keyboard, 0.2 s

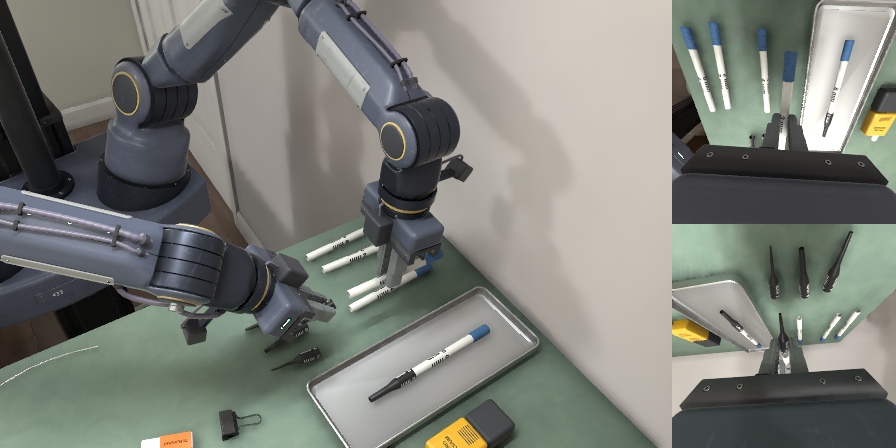R -26 637 498, 59 74 33, -49 0 87, 14. L 66 629 549, -10 99 -5, 49 0 -87, 11. Camera 728, -1 70 72, 100 1 0

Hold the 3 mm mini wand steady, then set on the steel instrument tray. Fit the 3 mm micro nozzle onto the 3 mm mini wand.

R> d8 w3 l1 x14 L> x11
